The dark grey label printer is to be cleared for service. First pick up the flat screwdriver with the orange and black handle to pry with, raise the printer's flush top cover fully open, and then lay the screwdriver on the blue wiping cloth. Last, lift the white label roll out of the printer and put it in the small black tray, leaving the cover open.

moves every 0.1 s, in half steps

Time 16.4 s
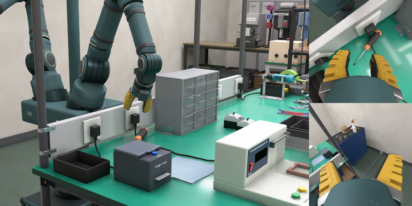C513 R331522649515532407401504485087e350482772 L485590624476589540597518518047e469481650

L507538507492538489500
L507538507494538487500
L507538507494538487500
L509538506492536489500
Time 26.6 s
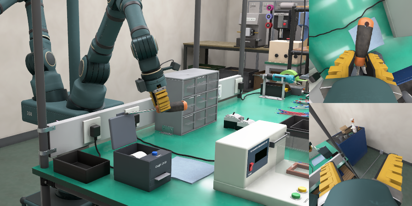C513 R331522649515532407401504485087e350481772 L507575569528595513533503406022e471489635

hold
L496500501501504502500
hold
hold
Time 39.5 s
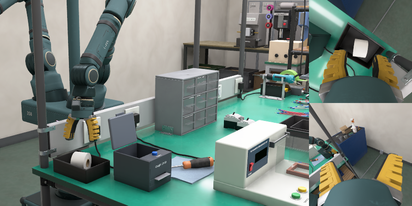C513 R331522649515532407401504485087e350481772 L444596560495598479403500523065e471494627

L501418509
L502440506
L501464502
L500484500
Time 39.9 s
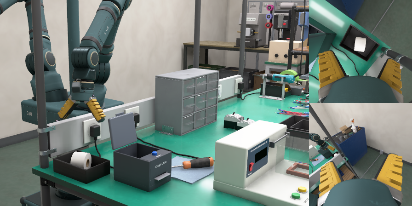C513 R331522649515532407401504485087e350481772 L445585561495598480403500523087e469487636

hold
hold
hold
hold
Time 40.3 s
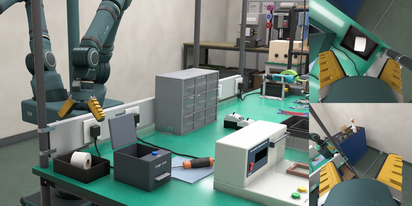C513 R331522649515532407401504485087e350481772 L445585561495598480403500523087e469487636

hold
hold
hold
hold
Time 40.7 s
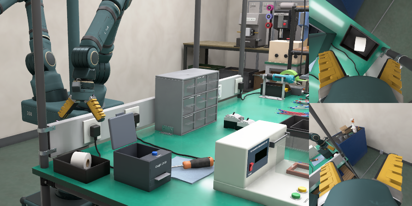C513 R331522649515532407401504485087e350481772 L445585561495598480403500523087e469487636

done
